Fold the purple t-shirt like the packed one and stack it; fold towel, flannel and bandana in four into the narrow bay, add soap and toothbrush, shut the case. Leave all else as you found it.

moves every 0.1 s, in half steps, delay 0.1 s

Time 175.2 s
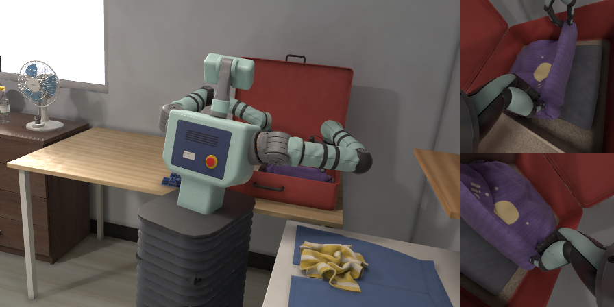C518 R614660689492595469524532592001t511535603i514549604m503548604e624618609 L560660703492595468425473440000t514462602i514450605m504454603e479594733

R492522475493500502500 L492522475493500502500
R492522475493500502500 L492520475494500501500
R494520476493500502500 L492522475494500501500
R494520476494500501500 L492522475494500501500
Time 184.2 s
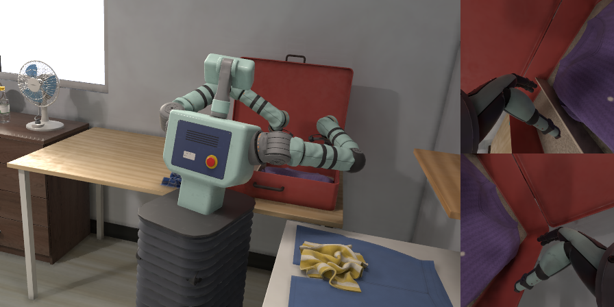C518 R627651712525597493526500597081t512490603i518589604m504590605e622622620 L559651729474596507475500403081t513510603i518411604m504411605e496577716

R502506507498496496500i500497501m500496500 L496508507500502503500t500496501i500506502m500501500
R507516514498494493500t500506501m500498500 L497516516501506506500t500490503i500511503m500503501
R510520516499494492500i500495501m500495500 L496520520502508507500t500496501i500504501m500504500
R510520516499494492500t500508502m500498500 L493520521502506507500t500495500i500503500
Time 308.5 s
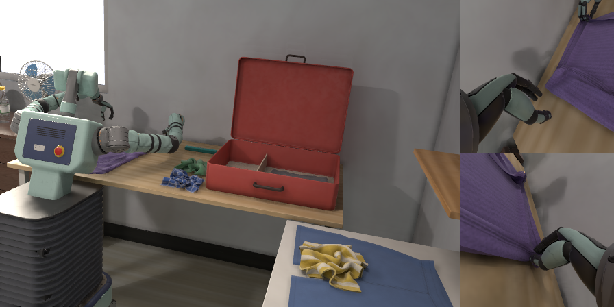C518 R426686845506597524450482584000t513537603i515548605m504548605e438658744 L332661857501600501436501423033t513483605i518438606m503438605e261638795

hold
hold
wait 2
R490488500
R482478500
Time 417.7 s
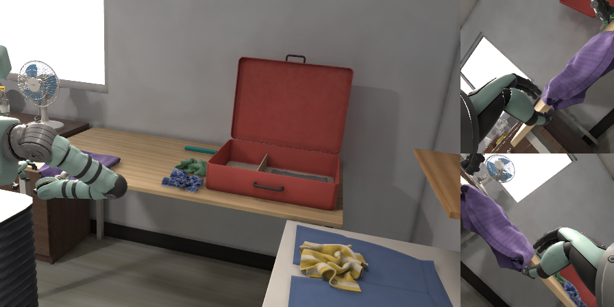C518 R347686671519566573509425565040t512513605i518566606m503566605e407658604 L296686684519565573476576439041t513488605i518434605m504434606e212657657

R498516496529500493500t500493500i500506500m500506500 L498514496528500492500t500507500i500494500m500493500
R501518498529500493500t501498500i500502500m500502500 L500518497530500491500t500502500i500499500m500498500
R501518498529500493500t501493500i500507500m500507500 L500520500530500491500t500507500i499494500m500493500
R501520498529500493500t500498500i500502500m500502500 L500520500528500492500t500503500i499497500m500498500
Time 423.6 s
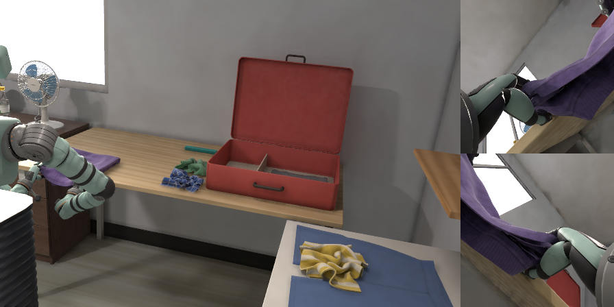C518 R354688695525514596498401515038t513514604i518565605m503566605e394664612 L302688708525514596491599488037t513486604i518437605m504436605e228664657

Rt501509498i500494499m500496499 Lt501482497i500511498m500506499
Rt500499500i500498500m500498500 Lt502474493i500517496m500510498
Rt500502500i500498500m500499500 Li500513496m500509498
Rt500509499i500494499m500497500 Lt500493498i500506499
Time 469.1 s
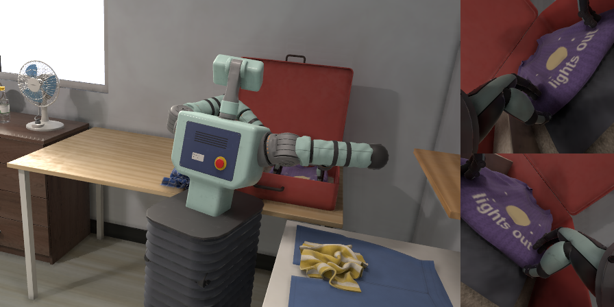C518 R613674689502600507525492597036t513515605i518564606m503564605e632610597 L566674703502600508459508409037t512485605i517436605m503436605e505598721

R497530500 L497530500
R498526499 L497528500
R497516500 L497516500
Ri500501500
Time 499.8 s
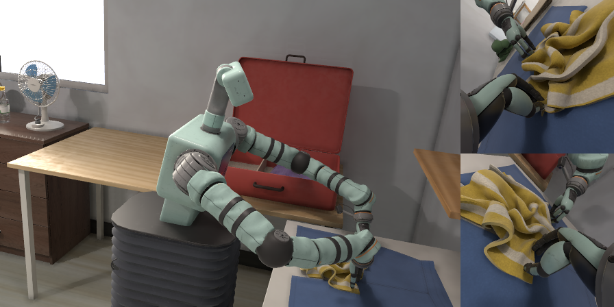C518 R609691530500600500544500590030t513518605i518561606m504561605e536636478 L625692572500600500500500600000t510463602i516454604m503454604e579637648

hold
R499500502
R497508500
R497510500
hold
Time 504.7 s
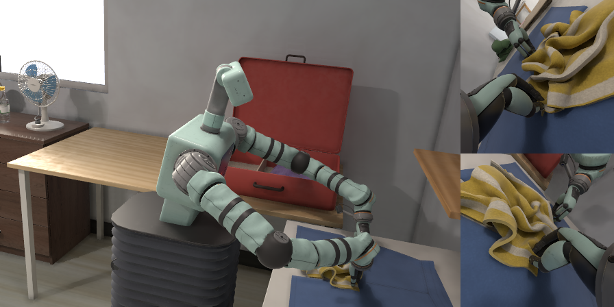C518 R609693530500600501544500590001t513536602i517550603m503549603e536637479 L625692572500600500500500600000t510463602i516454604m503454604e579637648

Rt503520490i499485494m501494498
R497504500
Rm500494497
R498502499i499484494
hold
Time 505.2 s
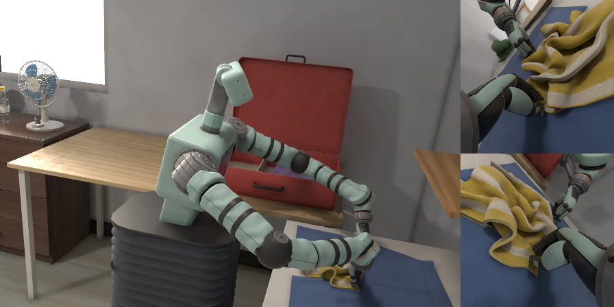C518 R609693530500600501544500590000t513536602i517549604m503548603e536637479 L625692572500600500500500600000t510463602i516454604m503453604e579637648

Rt503521490
Rt504521489m501494497
R498504499
Rt504522489
Ri501484493
hold
R498498499m500493497 L499494502
R496488499 L497484503
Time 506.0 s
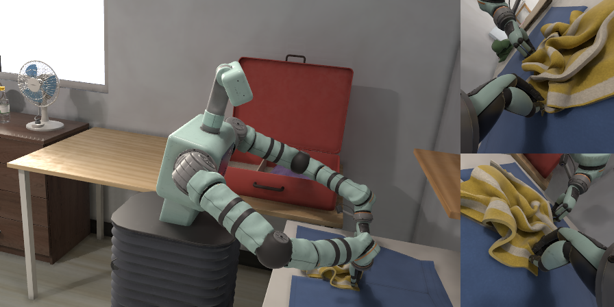C518 R610693530500600501545500590000t514536602i519549604m504548603e536637479 L625692572500600500500500600000t510463602i516454604m503454604e579637648

R493480499 L495476503
R493474499498502499500 L493474502
R494472501 L495472503
R494472501 L496472505
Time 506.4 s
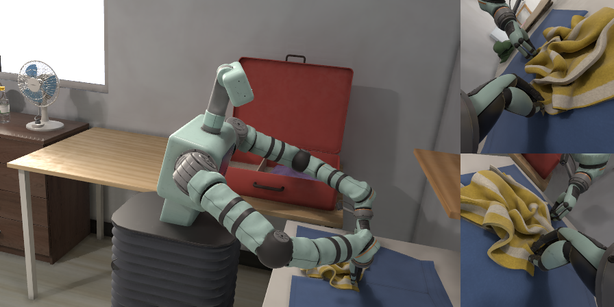C518 R609689530500600500545500589000t514536602i521548604m504547603e535635477 L625689572500600500500500600000t510463602i516454604m503453604e580635650

R494470498 L493472505500498500500
R492466494500504500500 L491470511499494502500
R489464494500508500500 L489466514499492502500
R488464493500508500500 L487462515500492500500
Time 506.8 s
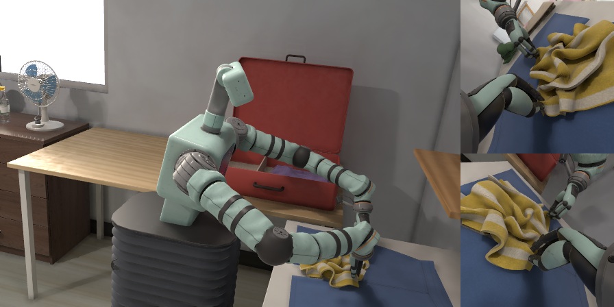C518 R608683529500600500547500588000t514536602i521548604m504547603e534632475 L624683573500600500498500600000t510463602i516454604m503453604e580632653

R488464490500506500500 L487462515500494500500
R489464491499506502500 L489464514500494500500
R491470492499506502500 L491472511500494500500
R494484498 L495484506
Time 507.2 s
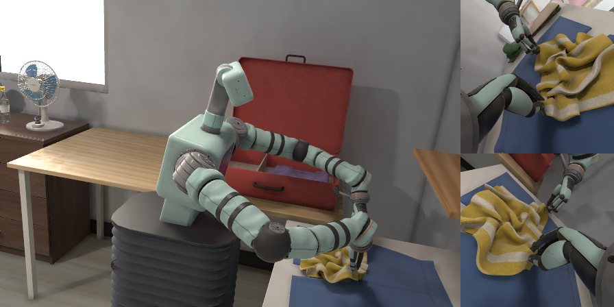C518 R606676527500600499551501586000t514536602i521548604m504547603e532627471 L622675576500600500492500600000t510463602i516454604m503453604e580627659

R497494500
hold
hold
hold
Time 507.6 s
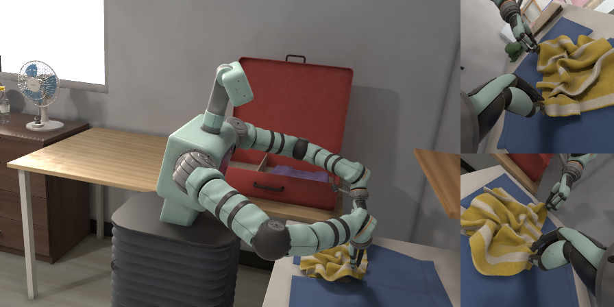C518 R605674526500600499553501585000t514536602i521548604m504547603e532626470 L621673577500600500491500600000t510463602i516454604m503453604e580626660

R488476498501502498500 L491476511500498500500
R481454495501504498500 L485456518
R479446493500504500500 L483448520500496500500
R481448492500504500500 L486448520500496500500
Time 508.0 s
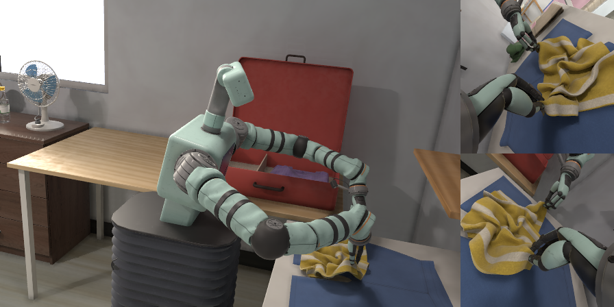C518 R604669526500600500554500584000t514536602i521548604m504547603e530624468 L620669579500600500490500599000t510463602i516454604m503453604e579624663

R481448492502504501500 L486448520500496500500
R481448492502504501500 L486450520
R481448492500504500500 L486448520499496502500
R479448493500504500500 L485448518
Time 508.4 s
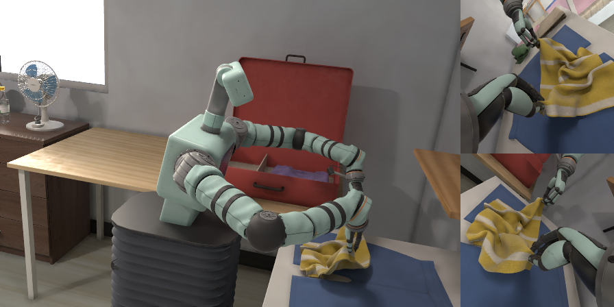C518 R600658524500600500557500582000t514536602i521548604m504547603e527617465 L617658583501600500487500599000t510463602i516454604m503453604e578618669

R479446493502504501500 L483448520502496501500e494464516
R481448492502504501500 L485448521502496501500
R481448492500504500500 L486448520500496500500
R482448493500506500500 L488450518500496500500
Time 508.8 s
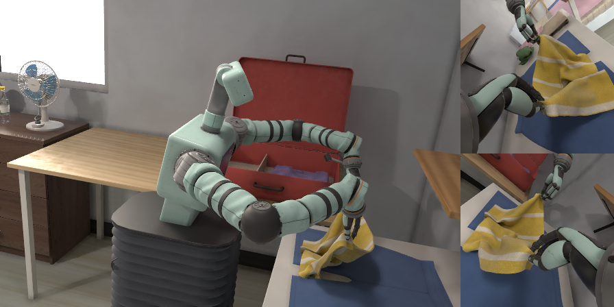C518 R596647522500600501559499580000t514536602i521548604m504547603e523611462 L614647588500600500484500599000t510463602i516454604m503453604e576610674

R485444493 L489446517
R491442492499502502500 L491442514500496500500
R491442492499502502500 L493440512
R491442492500504500500 L494442513502496501500
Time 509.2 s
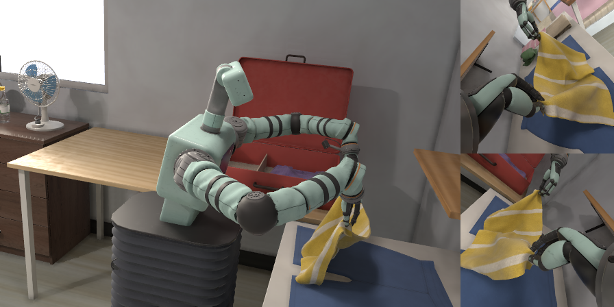C518 R593636520500600500562500579000t514536602i521548604m504547603e520604461 L612636591500600500481500598000t510463602i516454604m503453604e574604677

R492442494 L494442513500496500500
R494440492500502500500 L494440513500496500500
R492440491500504500500 L494440513500496500500
R491442492 L493442515500496500500
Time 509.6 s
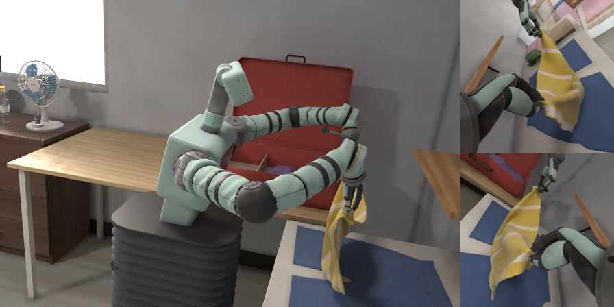C518 R592623518500600500564500577000t514537602i521548604m504547603e519598461 L611623594500600500478500598000t510463602i516454604m503453604e573597678

R491442492500502500500 L493442515500496500500
R492440494500504500500 L493440512
R492440494 L493440512500496500500
R492446494500502500500 L494446513
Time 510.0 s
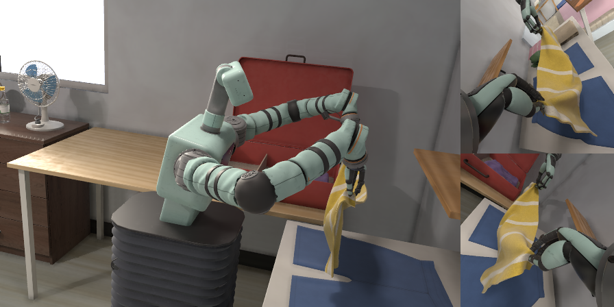C518 R590611517500600500566500575000t514537602i521548604m504547603e519592461 L610611597500600500476500597000t510463602i516454604m503453604e571591679

R494466495500502500500 L495466509
hold
hold
hold
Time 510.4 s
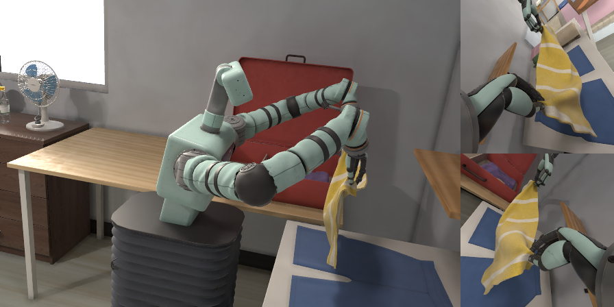C518 R589603516500600501567499575000t514537602i521548604m504547603e518589462 L610603599500600500474500597000t510463602i516454604m503453604e570588679

hold
R496496502
hold
hold
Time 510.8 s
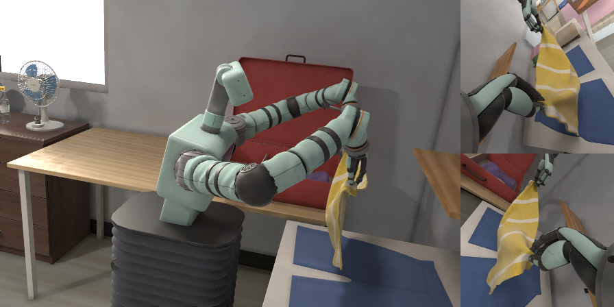C518 R589603516500600500567500575000t514537602i521548604m504547603e518589462 L610604598500600500474500597000t510463602i516454604m503453604e570588679

hold
hold
hold
hold
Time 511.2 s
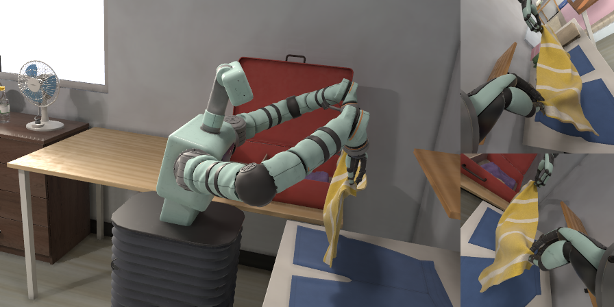C518 R589603516500600500567500575000t514537602i521548604m504547603e518589462 L610604598500600500474500597000t510463602i516454604m503453604e570588679

L496496502
hold
hold
hold
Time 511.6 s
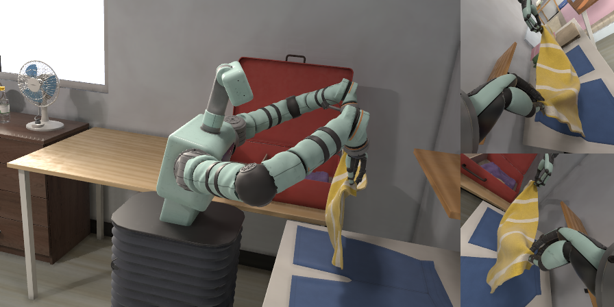C518 R589603516500600500567500575000t514537602i521548604m504547603e518589462 L610603599500600500474500597000t510463602i516454604m503453604e570588679

hold
hold
hold
hold
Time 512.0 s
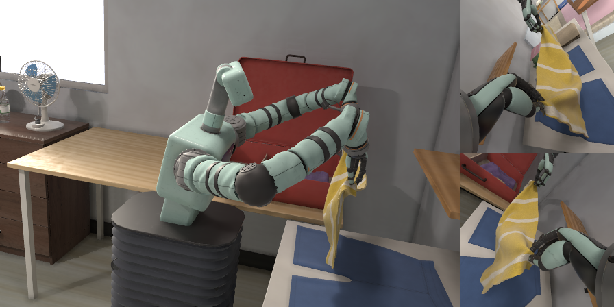C518 R589603516500600500567500575000t514537602i521548604m504547603e518589462 L610603599500600500474500597000t510463602i516454604m503453604e570588679

hold
hold
hold
hold
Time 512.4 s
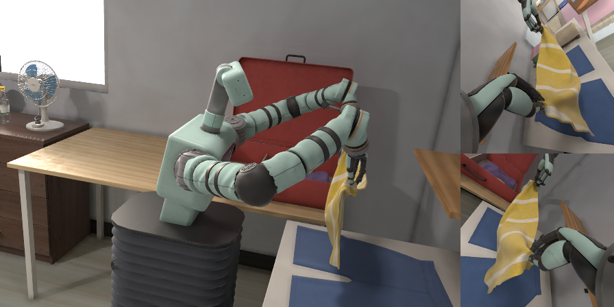C518 R589603516500600500567500575000t514537602i521548604m504547603e518589462 L610603599500600500474500597000t510463602i516454604m503453604e570588679

hold
hold
hold
hold
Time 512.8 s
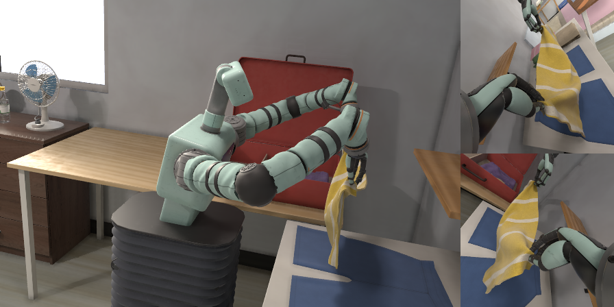C518 R589603516500600500567500575000t514537602i521548604m504547603e518589462 L610603599500600500474500597000t510463602i516454604m503453604e570588679

hold
hold
hold
hold
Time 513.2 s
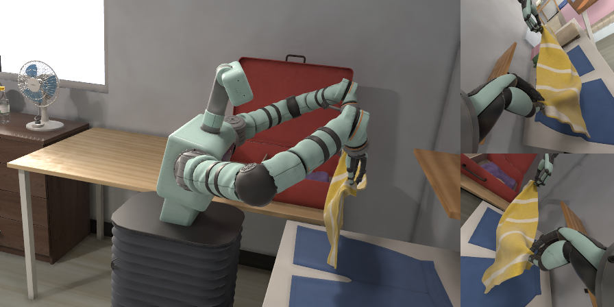C518 R589603516500600500567500575000t514537602i521548604m504547603e518589462 L610603599500600500474500597000t510463602i516454604m503453604e570588679

hold
hold
hold
hold
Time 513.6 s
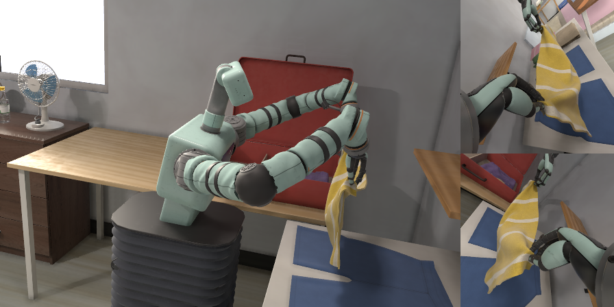C518 R589603516500600500567500575000t514537602i521548604m504547603e518589462 L610603599500600500474500597000t510463602i516454604m503453604e570588679

hold
hold
hold
hold
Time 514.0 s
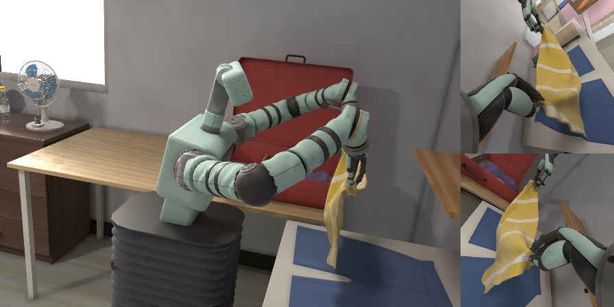C518 R589603516500600500567500575000t514537602i521548604m504547603e518589462 L610603599500600500474500597000t510463602i516454604m503453604e570588679

hold
hold
hold
hold
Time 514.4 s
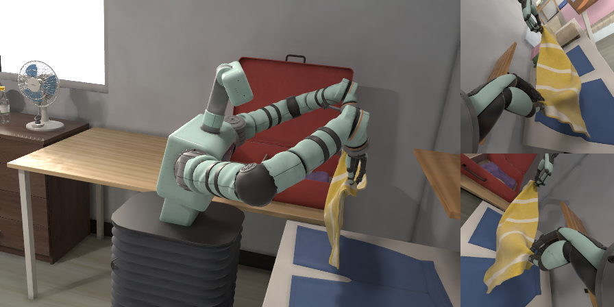C518 R589603516500600500567500575000t514537602i521548604m504547603e518589462 L610603599500600500474500597000t510463602i516454604m503453604e570588679

hold
hold
hold
hold
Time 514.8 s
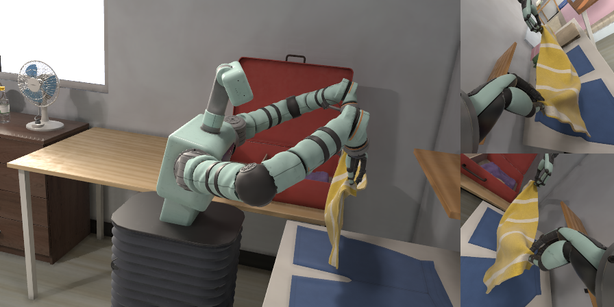C518 R589603516500600500567500575000t514537602i521548604m504547603e518589462 L610603599500600500474500597000t510463602i516454604m503453604e570588679

hold
hold
hold
hold
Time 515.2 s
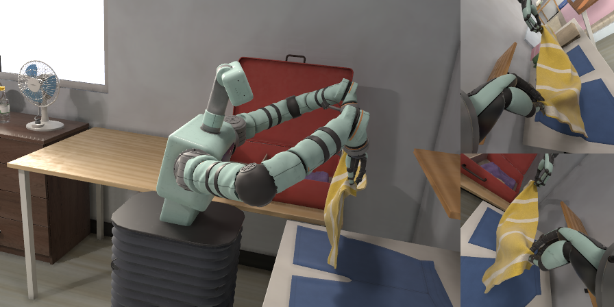C518 R589603516500600500567500575000t514537602i521548604m504547603e518589462 L610603599500600500474500597000t510463602i516454604m503453604e570588679

hold
R496490499500498500500 L498490509
R495484496500496500500 L499484517500502500500
R495482496500494500500 L498482522500504500500
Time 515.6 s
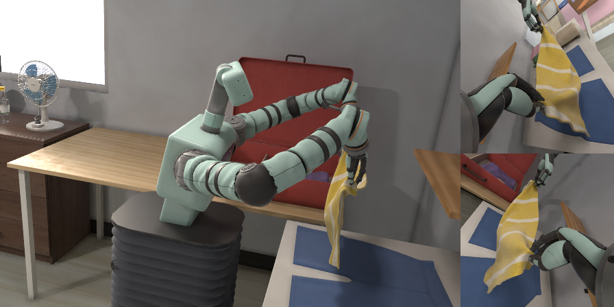C518 R589603515500600500566500575000t514537602i521548604m504547603e518589462 L610603599500600500474500597000t510463602i516454604m503453604e570588679

R497482497500494500500 L498482522500506500500
R497482497498494499500 L496480520500506500500
R495482496498494499500 L497482519
L498488512501502498500
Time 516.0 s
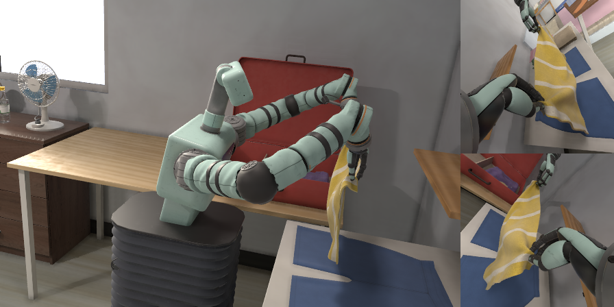C518 R589600515500600500563500578000t514537602i521548604m504547603e519588463 L610599604500600500478500598000t510463602i516454604m503453604e569587681

R497494500
hold
L497498500
hold
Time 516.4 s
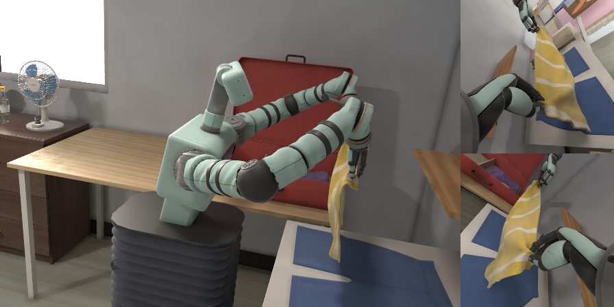C518 R589598514500600500561500579000t514537602i521548604m504547603e519587463 L610598605500600500479500598000t510463602i516454604m503453604e568586681

B498500500
B492501501
B483502501
R490492502500500500500 B473502502
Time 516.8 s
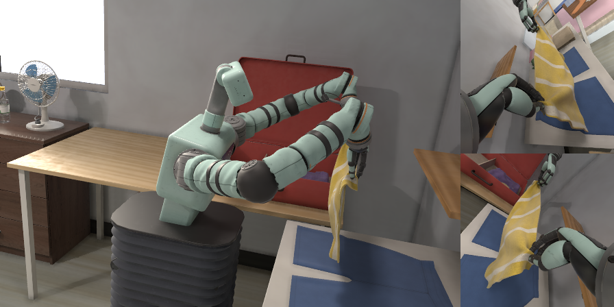C518 R588599515500600500561500579000t514537602i521548604m504547603e518587464 L609599605500600500479500598000t510463602i516454604m503453604e567586682

B464503503
B456504503
B449504504
B442504505
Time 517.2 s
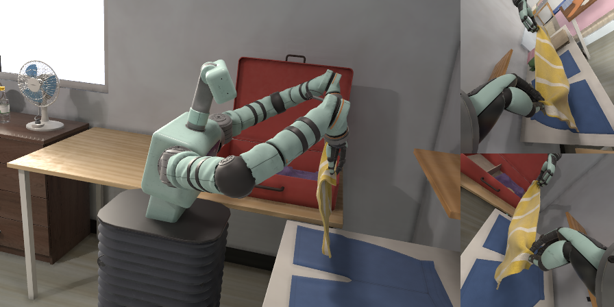C518 R573598520500600500561500579000t514537602i521548604m504547603e504587468 L593598611500600500478500598000t510463602i516454604m503453604e551586688

B438505505
B436506505
B433506505
B433505505
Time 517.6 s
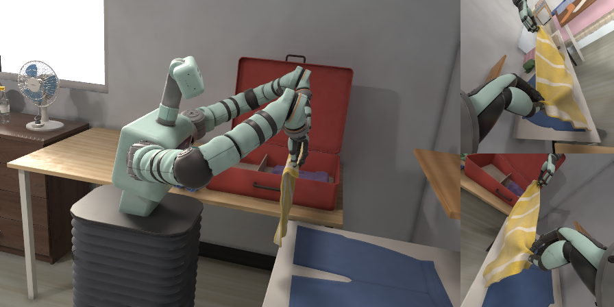C518 R549598530500600500560500580000t514537602i521548604m504547603e480587477 L567598621500600500476500597000t510463602i516454604m503453604e524586696

B434505505
B436505505
B440505504
B446505504
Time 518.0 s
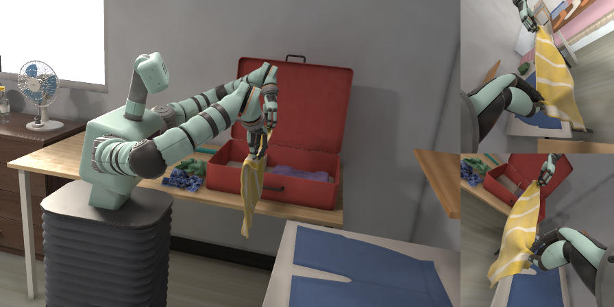C518 R521598539500600500558500581000t514537602i521548604m504547603e454587486 L539598631500600500475500597000t510463602i516454604m503453604e495586706

B452504504
B460503503
R501500498 B469502502
B478502502
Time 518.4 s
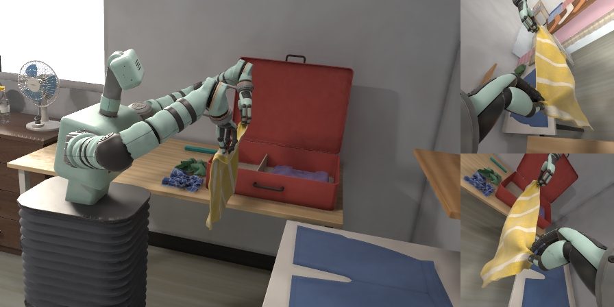C518 R501598547500600500557500582000t514537602i521548604m504547603e435587492 L517598639501600500474500597000t510463602i516454604m503453604e473586712

B487501501
hold
hold
hold
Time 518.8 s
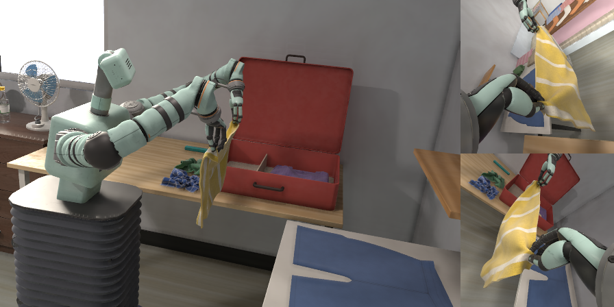C518 R495598549500600500557500582000t514537602i521548604m504547603e429587494 L511598641500600500473500596000t510463602i516454604m503453604e466586714

hold
L490494502500500500500
hold
hold
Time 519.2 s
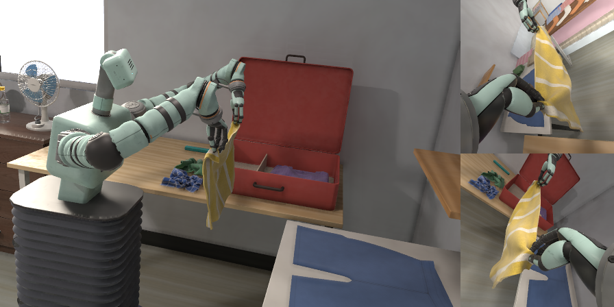C518 R496598548500600500557500582000t514537602i521548604m504547603e429587494 L512598640500600500474500596000t510463602i516454604m503453604e466586714

hold
hold
hold
hold
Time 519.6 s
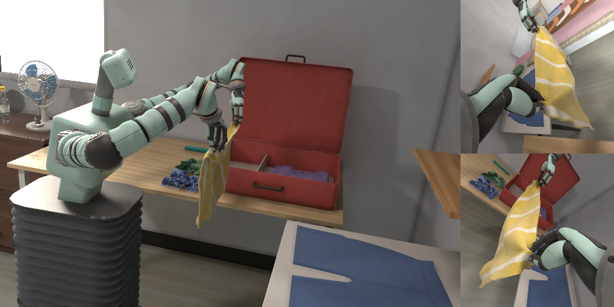C518 R496598548500600500557500582000t514537602i521548604m504547603e429587494 L512599640500600500474500596000t510463602i516454604m503453604e466586714

hold
hold
hold
hold
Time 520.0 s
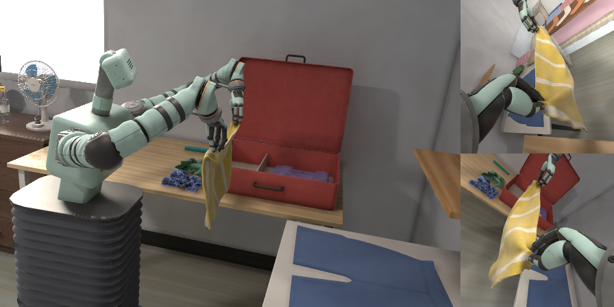C518 R495598548500600500557500582000t514537602i521548604m504547603e429587494 L511598640500600500474500596000t510463602i516454604m503453604e466586714

hold
hold
hold
hold
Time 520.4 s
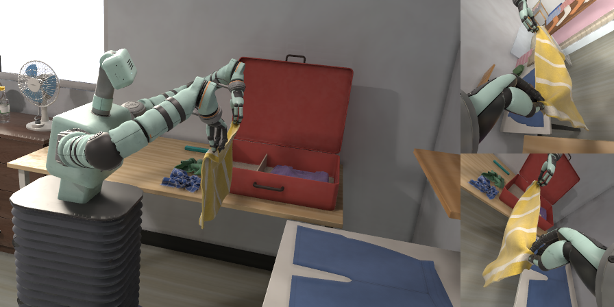C518 R496598548500600500557500582000t514537602i521548604m504547603e429587494 L511598640500600500474500596000t510463602i516454604m503453604e466586714

hold
hold
hold
hold
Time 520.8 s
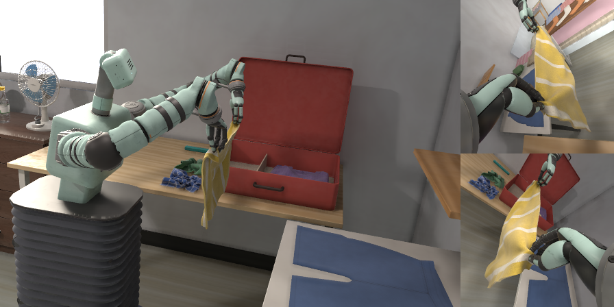C518 R496598548500600500557500582000t514537602i521548604m504547603e429587494 L511598640500600500474500596000t510463602i516454604m503453604e466586714

hold
hold
hold
hold
